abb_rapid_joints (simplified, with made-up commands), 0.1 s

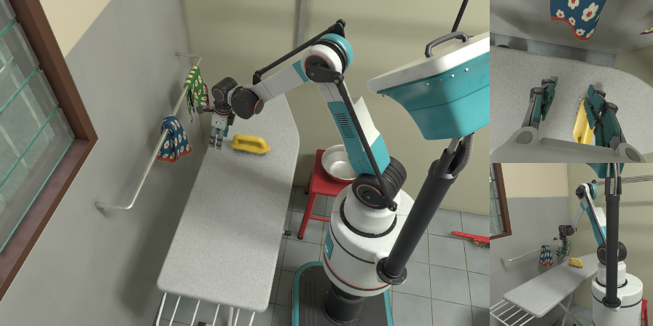R joints 33 33 137 4 82 -21, 571 -322 999, 16 -1 -99, -21 -98 -2, 62. Torso joints 172. Camera 346 804 2213, 7 -64 -77, -100 -8 -3
MoveAbsJ [32.5,33.0,136.8,4.3,81.6,-20.8], v10, fine, tool0;
g_MoveTo 61.8;
Set_torso [172.3];

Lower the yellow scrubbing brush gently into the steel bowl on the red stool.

MoveAbsJ [34.2,31.8,134.5,1.7,87.0,-24.3], v200, fine, tool0;
g_MoveTo 63.2;
